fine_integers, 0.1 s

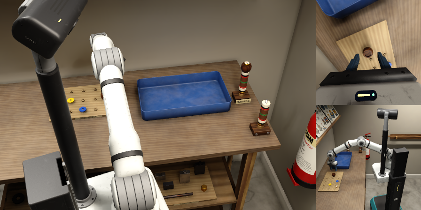R 148 695 101, 1 -1 -100, -49 -87 0, 55. Base. Camera -71 -582 1138, 25 69 -68, 93 -36 -2
14775,69524,10081,30293,-8005,184,5481,0,0,0

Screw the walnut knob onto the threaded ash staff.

13822,70363,7768,30370,-8044,-36,5481,19,4,1
